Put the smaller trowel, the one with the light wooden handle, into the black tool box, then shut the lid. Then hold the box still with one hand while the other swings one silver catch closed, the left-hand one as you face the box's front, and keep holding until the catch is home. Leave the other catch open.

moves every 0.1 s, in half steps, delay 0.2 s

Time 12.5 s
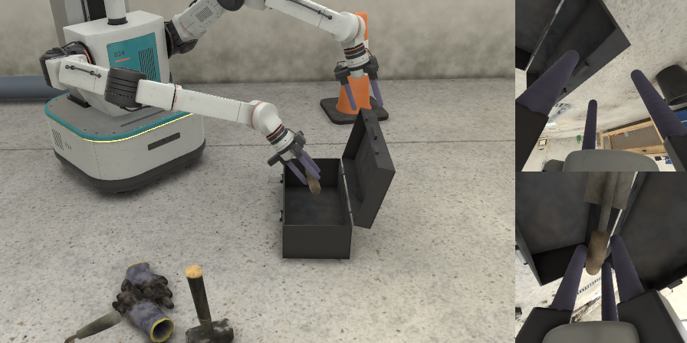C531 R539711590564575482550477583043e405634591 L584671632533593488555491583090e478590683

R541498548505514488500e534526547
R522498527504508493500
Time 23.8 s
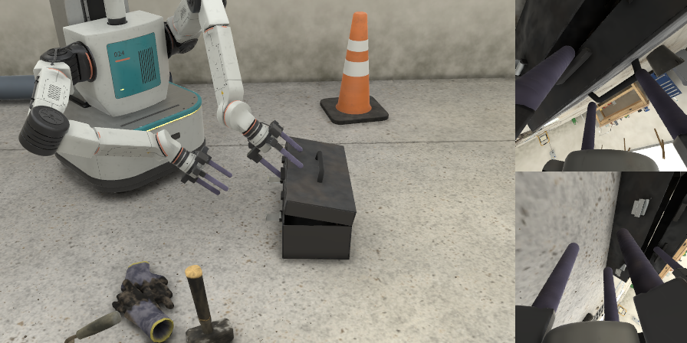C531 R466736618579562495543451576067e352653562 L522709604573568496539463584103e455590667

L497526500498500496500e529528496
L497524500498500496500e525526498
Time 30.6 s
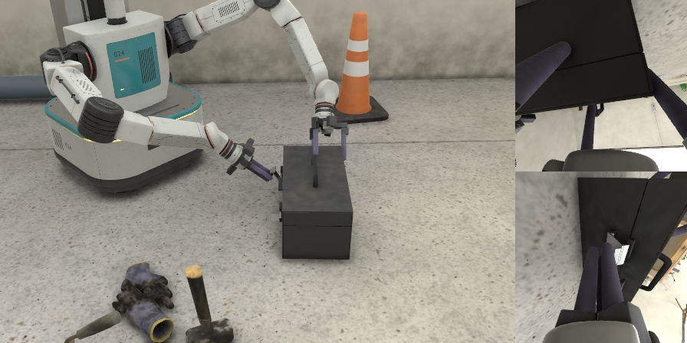C531 R505734628578562496543451576009e387652576 L550725639496573431600501495116e506604726

R521494500 L486522504
R521496497 L481522504
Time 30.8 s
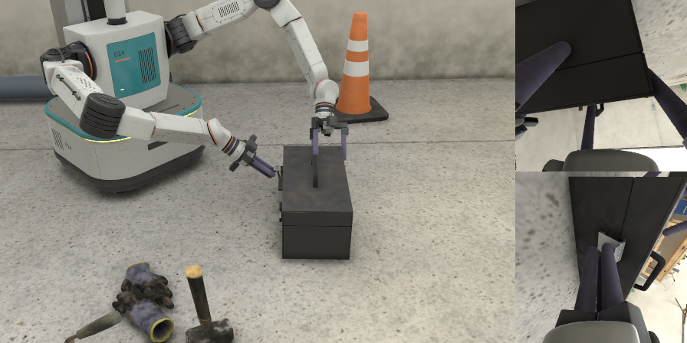C531 R507732628578562496543451576009e388649576 L550725639496573431600501495116e506604726

R529494496 L475522502
R532496496 L469522503
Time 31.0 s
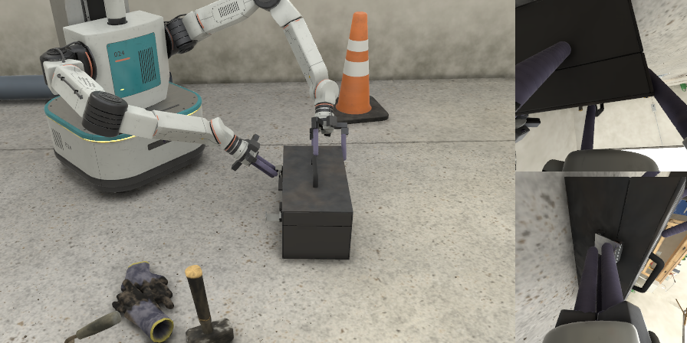C531 R508731628578563496543452576009e389649577 L550725639496573431600501495116e506604726

R532496496
hold
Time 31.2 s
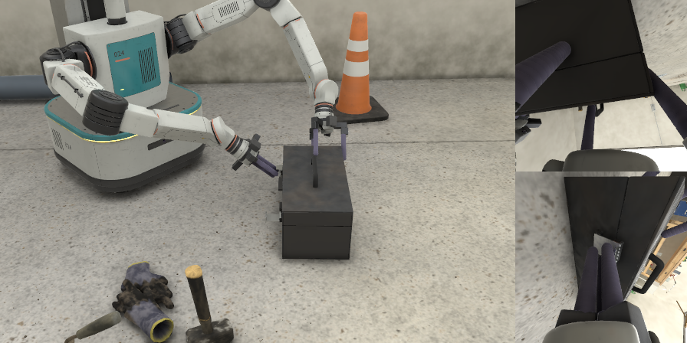C531 R509731628578563497543452577009e390648577 L550725639496573431600501495116e506604726

R534496497
hold
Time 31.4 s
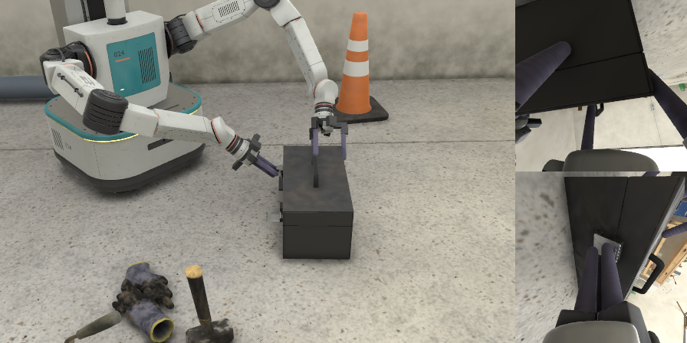C531 R509731628577563497543452577009e390647577 L550725639497572431600501496116e506604726

R531496497
hold
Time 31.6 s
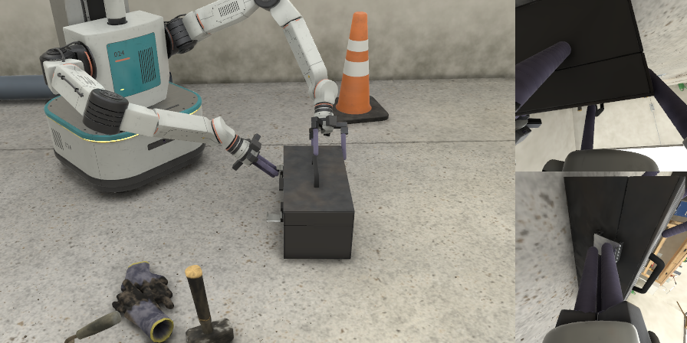C531 R509731628577563497543452577009e390647578 L550725640497572431600500496116e506604727

hold
hold
hold
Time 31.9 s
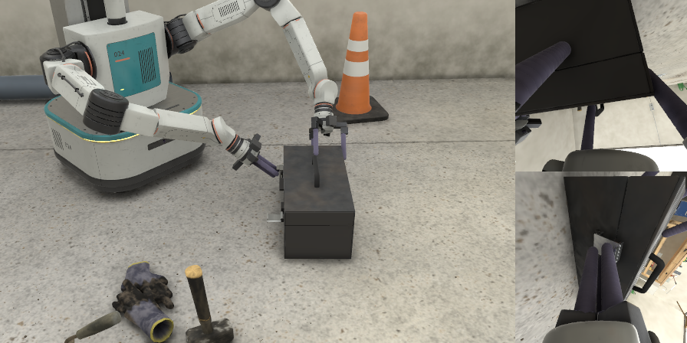C531 R509731628577563497543452577008e390647578 L550725640497572431600500496116e506604727

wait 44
R511496499 L480522499
R490496499500502494504 L493518499
R466496503 L503500505
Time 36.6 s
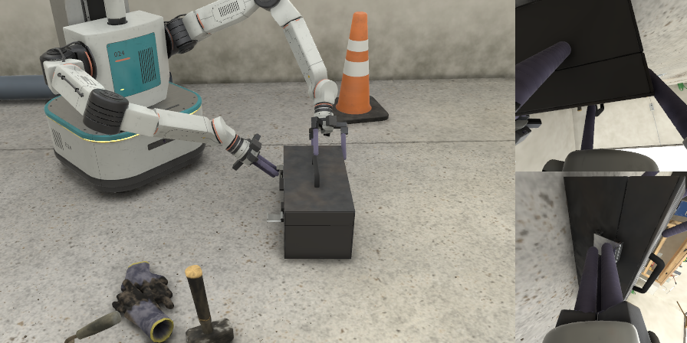C531 R509731628577563496543452577008e390647578 L550725640497572431600500496116e507604727

R445496503498502499536 L511476515
R432478503 L515442529
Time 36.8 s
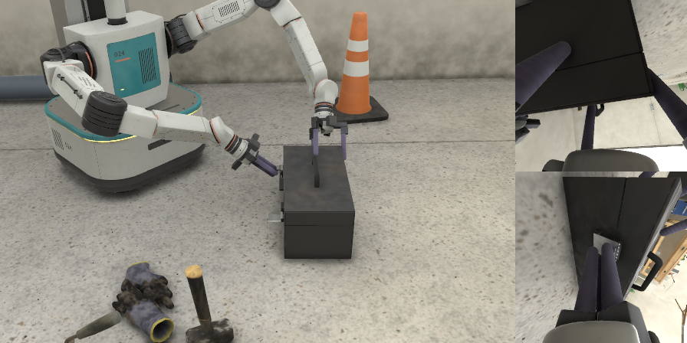C531 R508731628579562496542451576009e389649577 L550725640496572431600501495116e506604727

R428458505500500500540 L516418543e466436503
R431446504500500500540 L517416551e464436506
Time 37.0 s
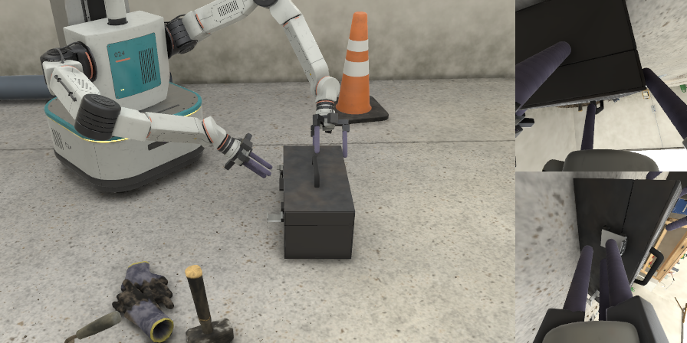C531 R501730628579562495543452576038e385649574 L552721642496574433600501495116e505602725

R436446504500500500540 L515422550e463444495
R453458502500500500533 L510440537e471460491
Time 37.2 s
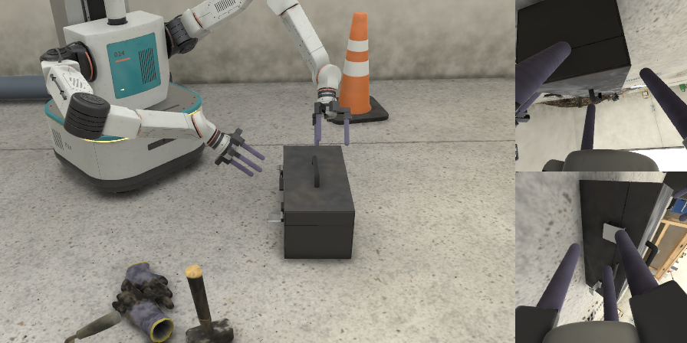C531 R492724629579561495543451576073e379647571 L554712647497574433600500495116e501594726

R470474501 L506462524
R486488501 L502484513
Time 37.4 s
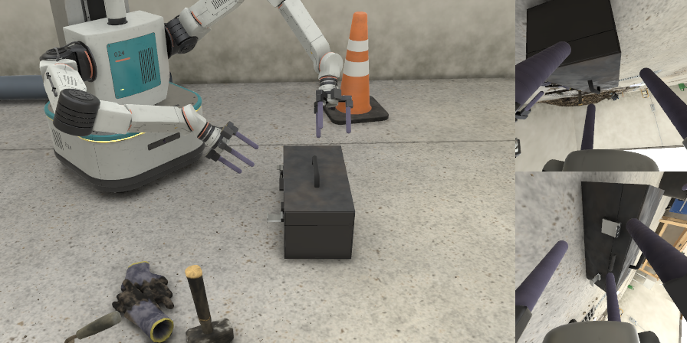C531 R486718629579561495542451576107e374643568 L555703652497574433600500495116e497588726

hold
hold
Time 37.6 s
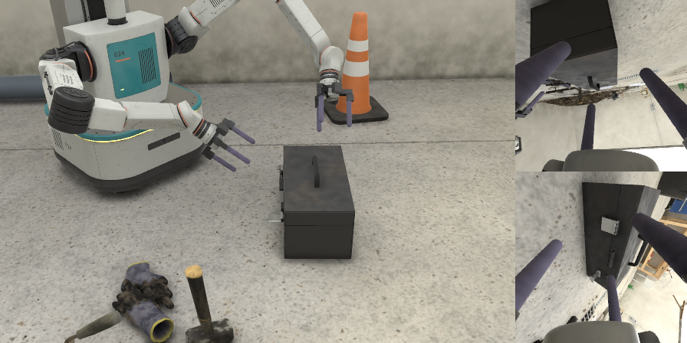C531 R483716629579561495543451576116e371641567 L556700654496574433600500495116e495584726

R499500502
hold
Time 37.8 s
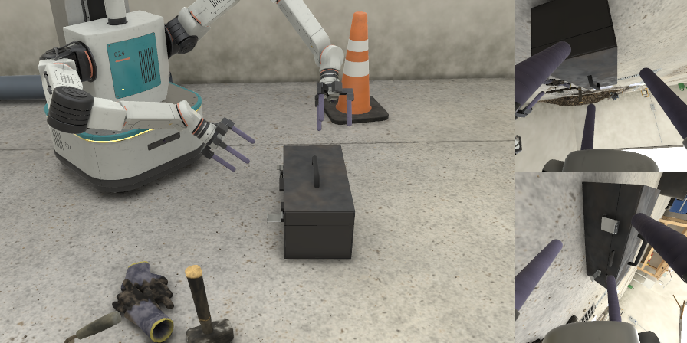C531 R483716629579561495543451576116e370640567 L556700654496574433600500495116e494584727

hold
hold
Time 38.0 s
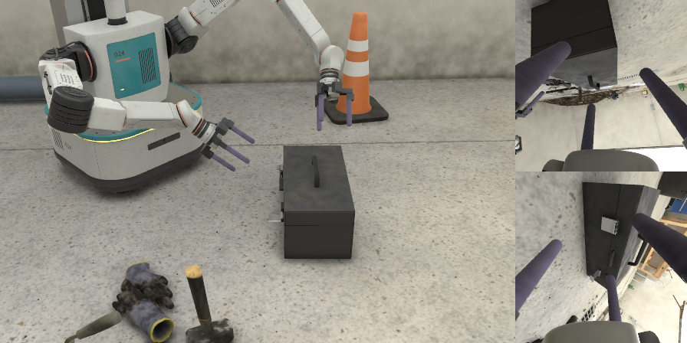C531 R483716629579561495543451576116e371640567 L556700654496574433600500495116e494584727

hold
hold
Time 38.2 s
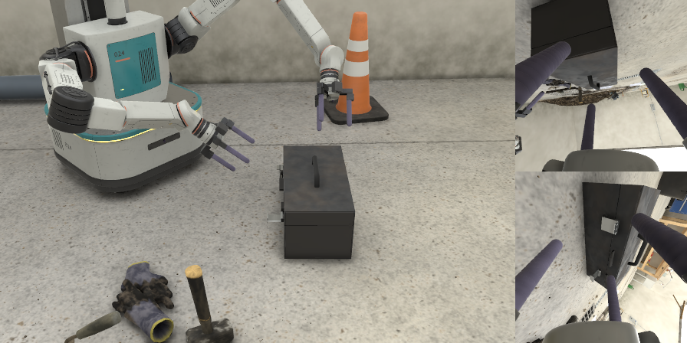C531 R483716629579561495543451576116e370640567 L556700654496574433600500494116e494584727

hold
hold
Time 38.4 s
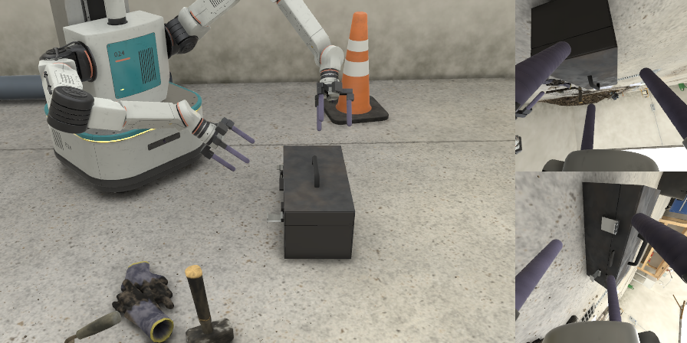C531 R483716629579561495543451576116e370640567 L556700654496574433600500494116e494584727

hold
hold
hold
hold
hold
hold
hold
hold
hold
hold
hold
hold
hold
hold
hold
hold
hold
hold
hold
hold
hold
hold
hold
hold
hold
hold
hold
hold
hold
hold
hold
hold
hold
hold
hold
hold
hold
hold
hold
hold
hold
hold
hold
hold
hold
R500500500
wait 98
done
